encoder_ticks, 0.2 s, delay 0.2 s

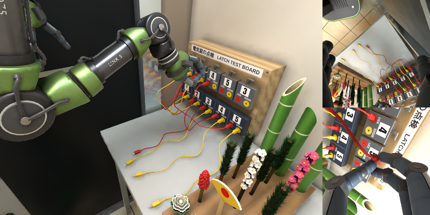R joints 52 -20 133 -19 -87 -15, 297 -568 1114, 50 -75 -44, 59 -8 80, 0, tips 0 -8 144, 12 12 147, -12 -3 142. L joints -60 -2 140 -25 -94 -144, 309 -91 1183, 8 -21 -97, 96 -26 14, 126, tips 0 75 145, 12 -74 147, -12 -74 147. Torso joints 797. Base. Camera -282 -404 1370, 83 -4 -56, -5 -100 0
2635,1819,3558,1835,1057,1874,0,0,-8,144,12,12,147,-12,-3,142,1368,2027,3638,1768,980,409,126,0,75,145,12,-74,147,-12,-74,147,797,0,0,2048

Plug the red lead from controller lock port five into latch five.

2645,1881,3430,1702,1068,1573,0,0,19,127,12,-24,125,-12,-18,132,1368,2027,3637,1768,981,409,126,0,75,145,12,-74,147,-12,-74,147,797,0,0,2048
